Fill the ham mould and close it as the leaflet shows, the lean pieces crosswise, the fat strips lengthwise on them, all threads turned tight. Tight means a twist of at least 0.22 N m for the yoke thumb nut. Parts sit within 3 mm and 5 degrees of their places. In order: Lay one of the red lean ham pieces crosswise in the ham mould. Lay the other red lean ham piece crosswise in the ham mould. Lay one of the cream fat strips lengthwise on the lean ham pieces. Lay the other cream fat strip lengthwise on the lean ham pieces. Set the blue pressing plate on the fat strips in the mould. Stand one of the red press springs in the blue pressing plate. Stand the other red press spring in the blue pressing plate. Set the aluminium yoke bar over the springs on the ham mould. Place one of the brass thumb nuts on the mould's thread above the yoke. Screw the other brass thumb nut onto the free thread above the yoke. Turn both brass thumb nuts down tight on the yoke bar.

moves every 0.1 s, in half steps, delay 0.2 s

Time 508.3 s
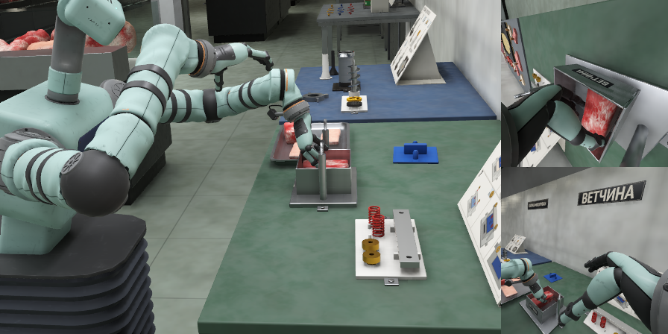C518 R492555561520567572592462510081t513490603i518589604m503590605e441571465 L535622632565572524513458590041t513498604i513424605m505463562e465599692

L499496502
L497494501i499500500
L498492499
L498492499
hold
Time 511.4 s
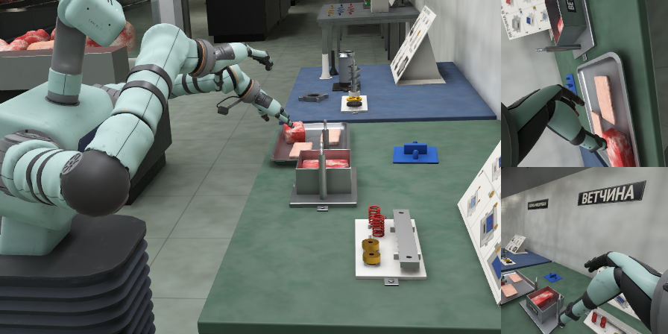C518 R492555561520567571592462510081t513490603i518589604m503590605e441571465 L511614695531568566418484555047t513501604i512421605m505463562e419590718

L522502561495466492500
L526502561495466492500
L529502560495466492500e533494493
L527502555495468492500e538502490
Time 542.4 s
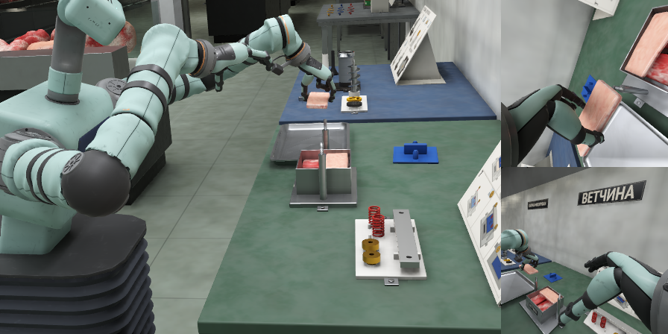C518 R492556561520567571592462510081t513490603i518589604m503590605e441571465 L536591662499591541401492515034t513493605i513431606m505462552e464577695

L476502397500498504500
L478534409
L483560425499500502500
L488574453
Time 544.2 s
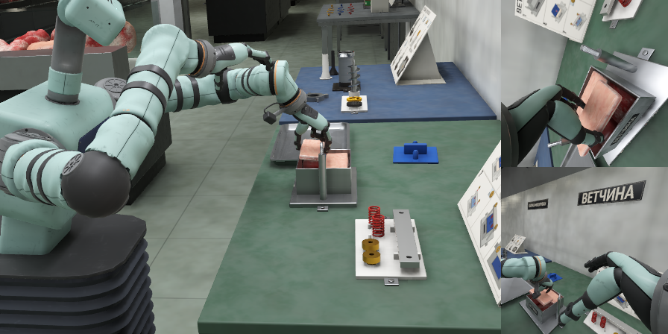C518 R492556561520567572592462510081t513490603i518589604m503590605e441571465 L529613626495591540402488515034t513493605i513431606m505462552e477583679

L496500499t500501500i500499500
Lt500501500i500499500
Lt500502500i500499500
Lt500502500i500498500
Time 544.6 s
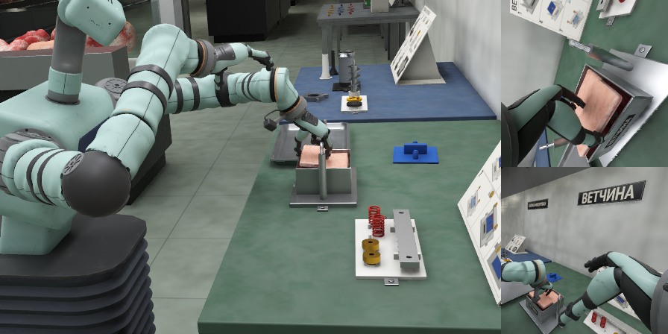C518 R492555561520567572592462510081t513490603i518589604m503590605e441571465 L529617626494591540402488515035t513494605i513430606m505462552e477585679

Lt500504500i500495500m500501502
Lt500502500i500495500m500500505
Lm500500505
Lm500500505
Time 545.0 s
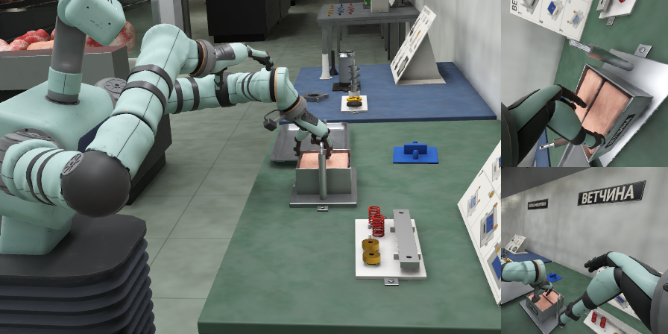C518 R492555561520567572592462510081t513490603i518589604m503590605e441571465 L529617626494591540402488515039t513497605i513427606m505462553e477585679

Lm500500504
Lm500501504
hold
hold
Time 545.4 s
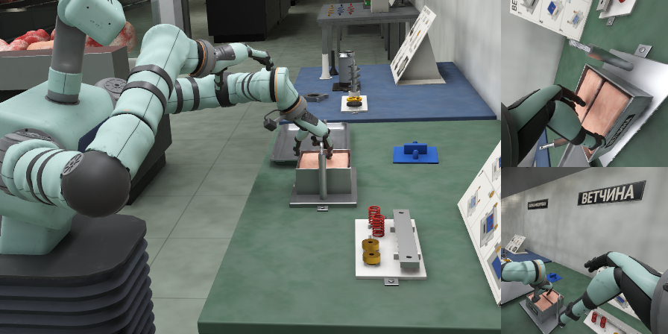C518 R492556561520567572592462510081t513490603i518589604m503590605e441571465 L529617626494591540402488515042t513498605i513424606m505463559e477585679

Lm500500501
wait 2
L497478501
L500458504501504498500
L508444520501512496500
L513440539502522494500
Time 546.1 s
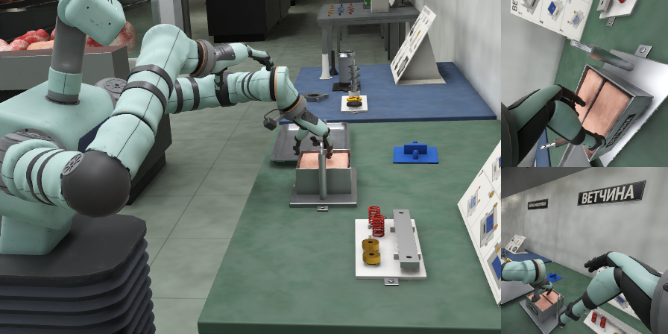C518 R492556561520567572592462510081t513490603i518589604m503590605e441571465 L529615626494591540402488515041t513498605i513424606m505463562e477584679

L517448553503530492500
L521458559503534492500
L523462560503534491500e472518536
L523462560505534491500
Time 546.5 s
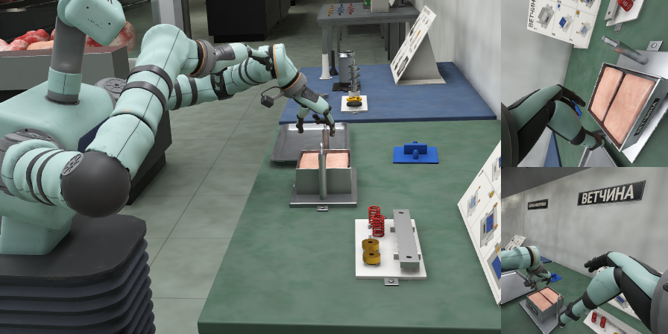C518 R492555561520567572592462510081t513490603i518589604m503590605e441571465 L532603634505591542405491530041t513498605i513424606m505463562e473582685

L523462560505536491500
L523462560503536491500
L522462561503534491500
L522462561505534491500
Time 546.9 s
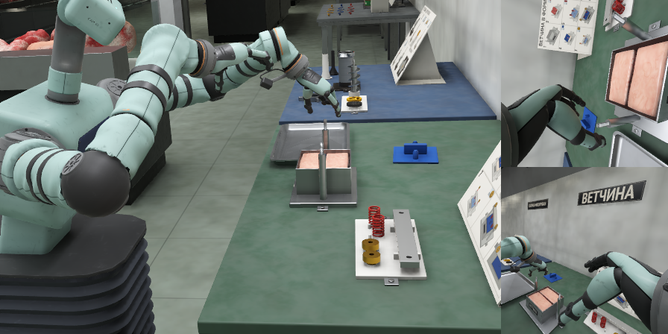C518 R492555561520567572592462510081t513490603i518589604m503590605e441571465 L538595647521589540416496554041t513498605i513424606m505463562e466584694

L523464560505536491500
L523462560505536491500
L523462560503534491500
L523462560503534491500
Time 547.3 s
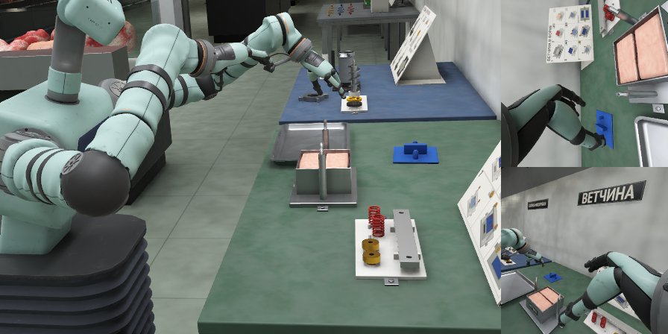C518 R492555561520567572592462510081t513490603i518589604m503590605e441571465 L544587661537586535433499575041t513498605i513424606m505463562e461584699

L523462560505536491500
L521462559505534491500
L518466554505530491500
L518470545505526493500
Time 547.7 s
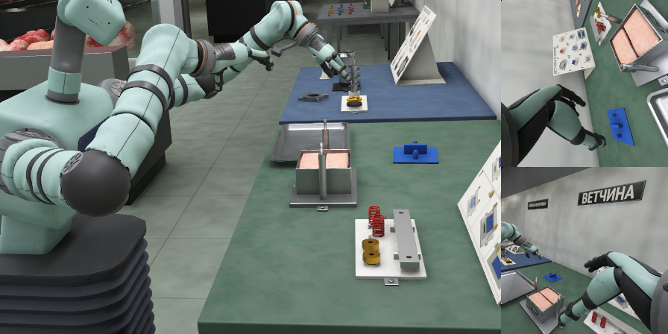C518 R492555561520567571592462510081t513490603i518589604m503590605e441571465 L550580673549583525453501588041t513498605i513424606m505463562e461583698

L512476532504520495500
L506484519504512495500
L501490509
hold
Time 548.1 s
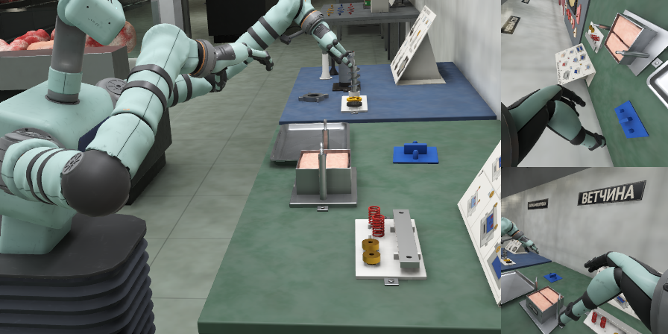C518 R492555561520567571592462510081t513490603i518589604m503590605e441571465 L555574685559580514476501597041t513498605i513424606m505463562e467577693

hold
L496496499500500500500
B500506498
B501515495
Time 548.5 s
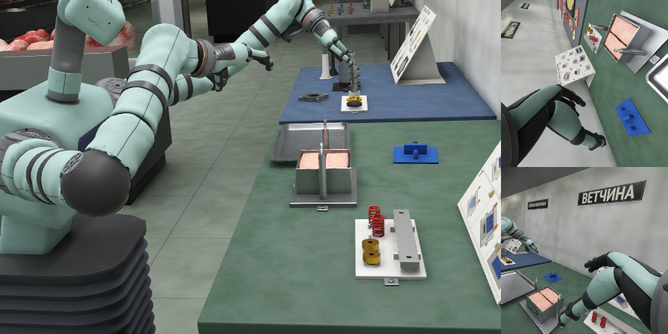C518 R492555561520567571592462510081t513490603i518589604m503590605e441571465 L556573686560579514478500597041t513498605i513424606m505463562e467576692

B503526492
B504536489
B504544487
B504551484
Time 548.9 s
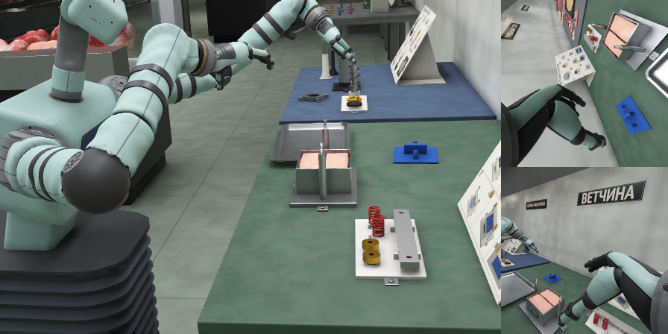C518 R493555566522567571592461508081t513490603i518589604m503590605e441571470 L559572689561578513480500598041t513498605i513424606m505463562e470576697

B505557482
B506562481
B506564481
B506564480
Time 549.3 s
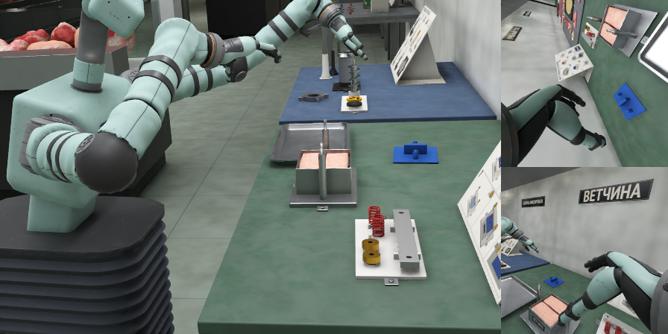C518 R497555584525567570592462503081t513490603i518589604m503590605e440571489 L569572704561579510485500599041t513498605i513424606m505463562e480576714

B506563481
B506561482
B506556483
B505548485
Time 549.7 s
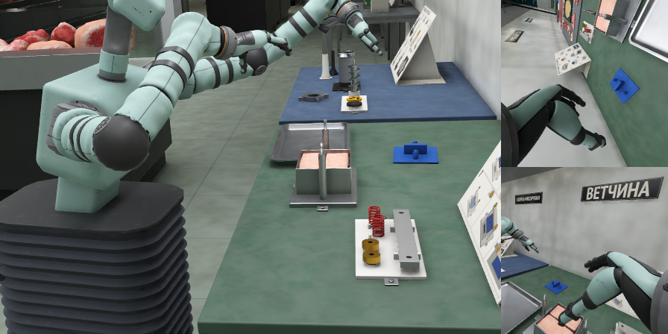C518 R504556605529567568592462498081t513490603i518589604m503590605e441571513 L583573721561579506491500600041t513498605i513424606m505463562e495576735

B504541487
B503532490
B502522493
B501511496
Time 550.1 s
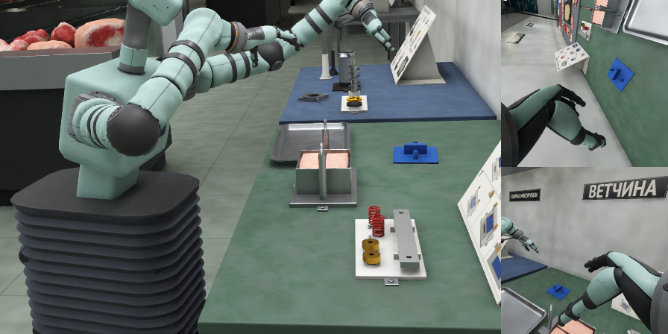C518 R509555620532567567592462494081t513490603i518589604m503590605e442571532 L594573731562579503495500600041t513498605i513424606m505463562e507576751

hold
hold
hold
hold
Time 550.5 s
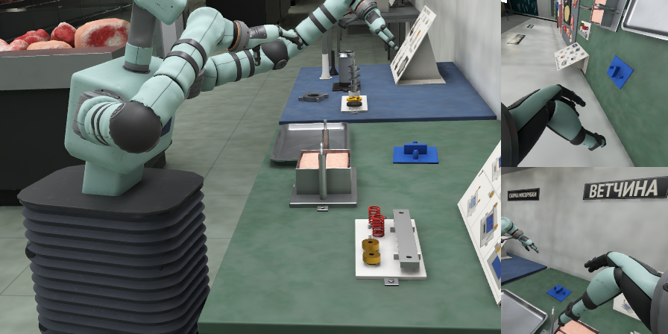C518 R510555622533567567592462493081t513490603i518589604m503590605e442571537 L596573733562579502496500600041t513498605i513424606m505463562e510576755

hold
L497498501t500501500i500499500
Lt500503500i501496500m500499510
Lt500507500i504491500m499490528
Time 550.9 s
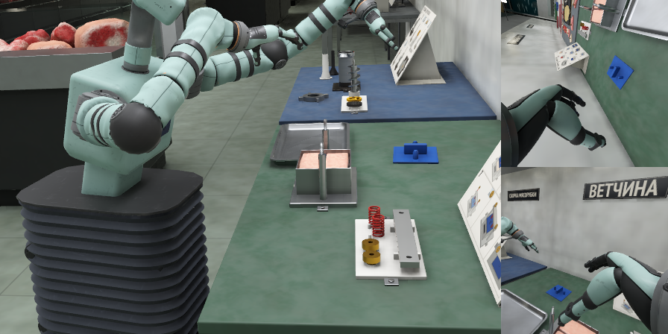C518 R510556622533567567592462493081t513490603i518589604m503590605e443571537 L596573733562579502496500600041t513498605i513424606m505463562e510576755

Lt500510499i505490499m499465539
Lt500509498i506492498m500454531
Lt500506499m501459514
Li502497499m501477502
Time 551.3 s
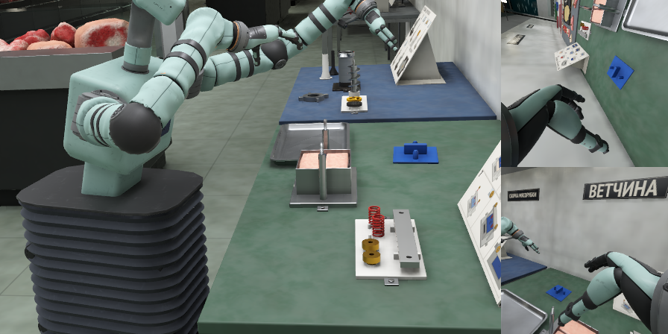C518 R510555622533567567592462493081t513490603i518589604m503590605e443571537 L596573733562579502496500600065t513506604i517414605m504443599e510576755

Lm501490499
hold
hold
hold
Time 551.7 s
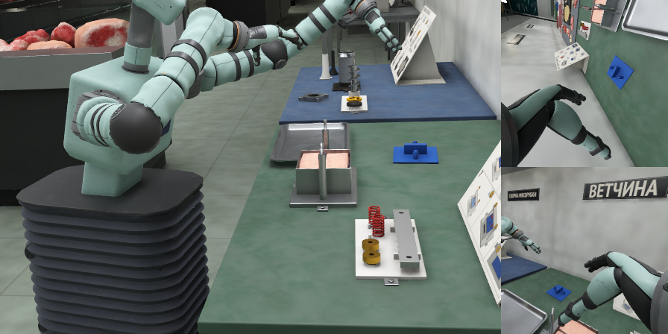C518 R510555622533567567592462493081t513490603i518589604m503590605e443571537 L596573733562579502496500600080t513511603i520413605m505411605e510576755

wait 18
L497508486500502500500t500494501i500501500m500502500
L497524469501504498500t500488501i500507500m500507500
L498540448499506497500t500484501i500511500m500512500
L499554434498508499500t500487500m500512500
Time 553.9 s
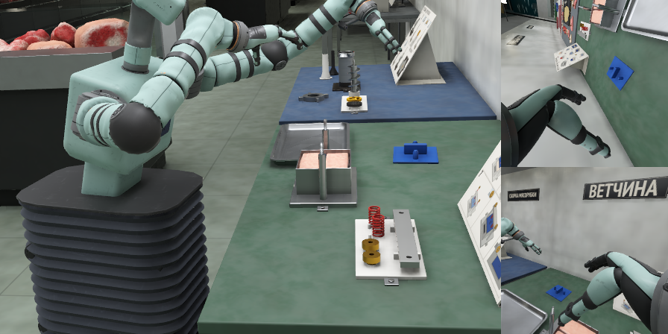C518 R510555622533567567592462493081t513490603i518589604m503590605e443571537 L596575731562579502497500600080t513507604i520415606m505412605e510577755

L499562427501510498500t500488500i500509499m500512500
L501564423499512497500t500487500i500511500m500512500
L499564423499512497500t500493500i500512500m500512500
L499564423499510497500t500495500i500511500m500512500
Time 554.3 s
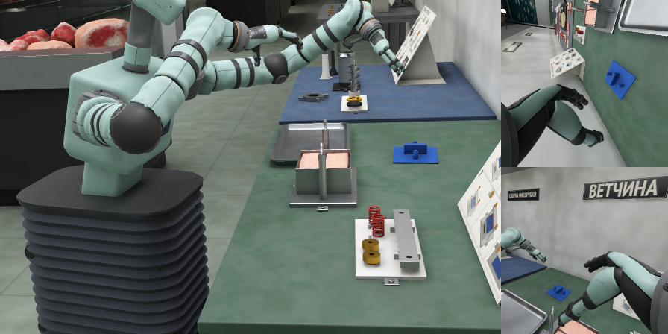C518 R510556622533567567592462493081t513490603i518589604m503590605e443571537 L597588716563578498504500600050t513490604i520428605m505427605e511587754

L499564423498510499500t500497500i500505500m500505500
L499564423499510497500t500497500i500504500m500504500
L501564423499510497500t500497500
L500564425501510498500i500502500m500503500
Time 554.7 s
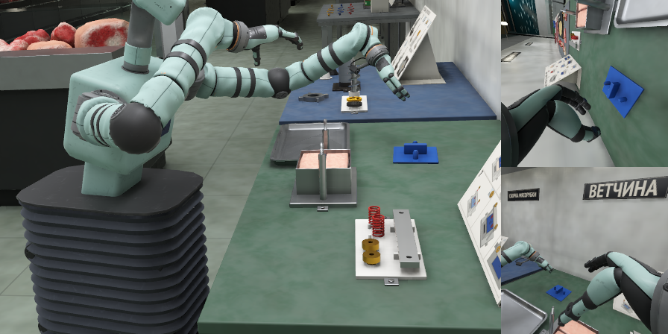C518 R510555622533567567592462493081t513490603i518589604m503590605e443571537 L597603698563577492512501599032t513483604i520439605m505439605e513597748

L499556434501510498500m500501500
L498548442499508497500t500499500
L496534458498506499500
L497520473500504500500i500499500
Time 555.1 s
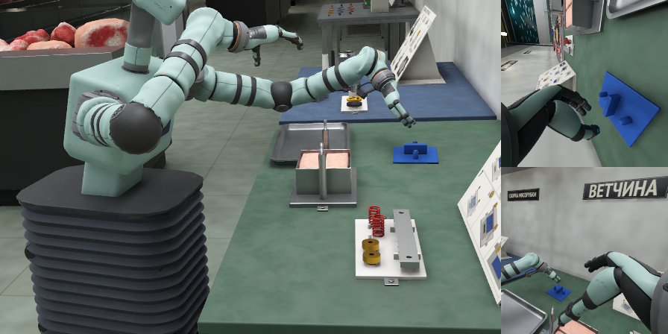C518 R510556622533567567592462493081t513490603i518589604m503590605e443571537 L598617682564576487519500598027t513481604i520441605m505441605e514605740

L499508487
hold
hold
hold
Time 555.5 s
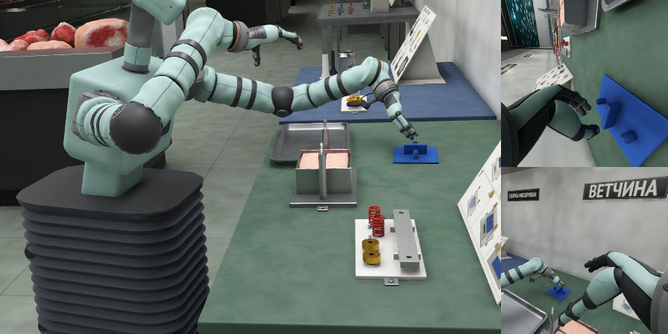C518 R510555622533567567592462493081t513490603i518589604m503590605e443571537 L598622677564576486521500598027t513481605i520441605m505441605e514608735

hold
L497510503499500497500
L499526504
L501530503501500498500
L504530500
L504526500
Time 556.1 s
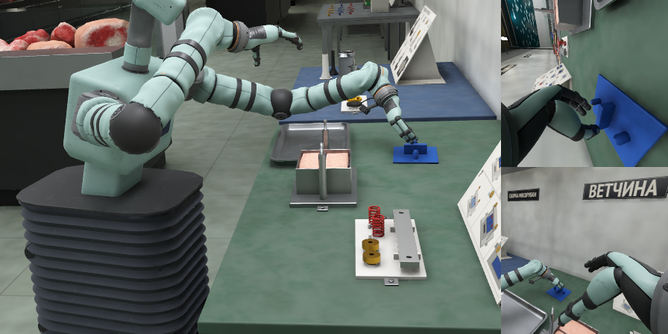C518 R510555622533567567592462493081t513490603i518589604m503590605e443571537 L598626678564575485521501598027t513481605i520441605m505441605e514610735

L503520499
hold
L498500499
Lt500497500i500503500m500503500
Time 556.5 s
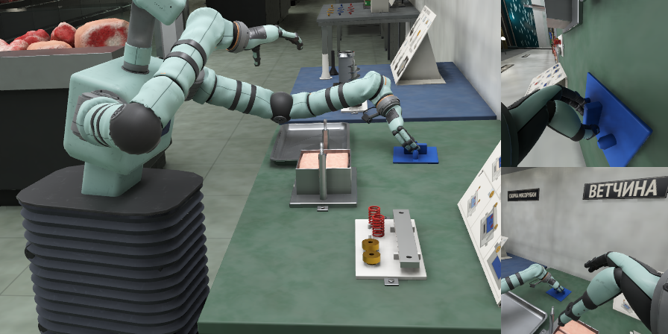C518 R510556622533567567592462493081t513490603i518589604m503590605e443571537 L600632677565575486521500598027t513481605i520441605m505441605e513612734

Lt500495500i500505500m500505500
Lt500495500i500505500m500505500
Lt500495500i500505500m500505500
Lt500496500i500505500m500505500
Lt500496500i500505500m500505500
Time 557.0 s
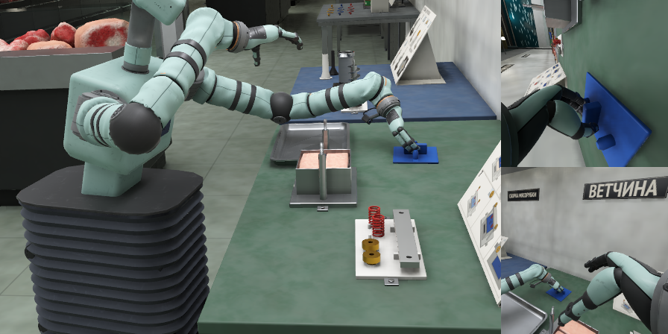C518 R510555622533567567592462493081t513490603i518589604m503590605e443571537 L600632677565575486521500598020t513478605i520444605m505445605e513612733

Lt500496500i500506500m500506500
Lt499500500i500504500m500500499
Lt501490497i499504498m500505497
L497496501t502479492i498508496m499509495
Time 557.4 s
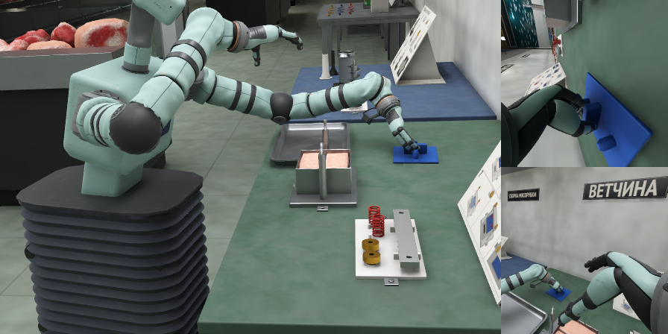C518 R510555622533567567592462493081t513490603i518589604m503590605e443571537 L600632677565575486521500598011t513474605i520450606m505450606e513612733

Lt503472487i498512494m499512494
Lt503474488
Li498513495m499513494
hold
